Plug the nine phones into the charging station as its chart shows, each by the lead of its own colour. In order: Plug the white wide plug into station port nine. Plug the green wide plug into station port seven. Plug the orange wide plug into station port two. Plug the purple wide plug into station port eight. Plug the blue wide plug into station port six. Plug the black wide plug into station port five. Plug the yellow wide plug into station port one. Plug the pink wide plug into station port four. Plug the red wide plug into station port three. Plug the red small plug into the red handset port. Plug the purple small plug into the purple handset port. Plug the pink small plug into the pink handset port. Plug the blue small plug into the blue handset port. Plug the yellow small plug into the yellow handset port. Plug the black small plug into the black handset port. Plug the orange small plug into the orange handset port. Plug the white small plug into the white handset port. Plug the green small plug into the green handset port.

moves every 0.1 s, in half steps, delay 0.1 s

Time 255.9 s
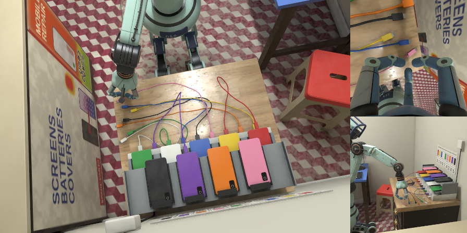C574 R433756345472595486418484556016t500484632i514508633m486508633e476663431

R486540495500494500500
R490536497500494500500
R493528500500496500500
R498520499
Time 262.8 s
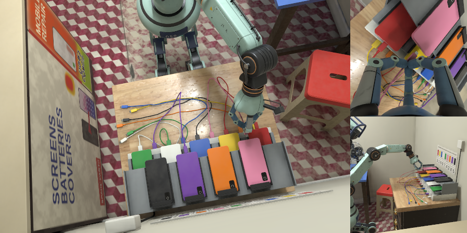C574 R541732302493586449414469460001t500489633i507503632m495503634e503680410

hold
hold
R500500493505498496500
R500498486511496491500
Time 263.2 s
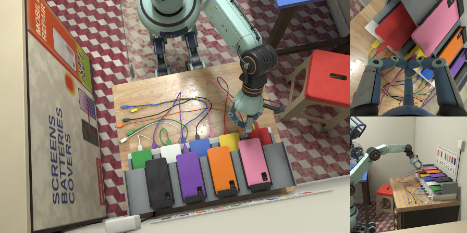C574 R541732302493586449414469460001t500489633i507503632m495503634e503681409

R501500488
R501500496
hold
hold
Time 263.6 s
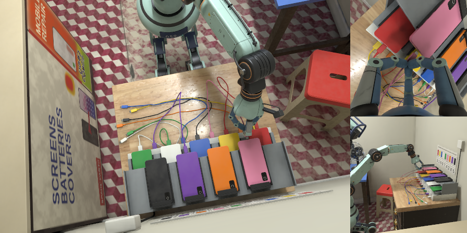C574 R541731300497588453413474457001t500489633i507503632m495503634e504684406

hold
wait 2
R501500498
R501500496
R502500494
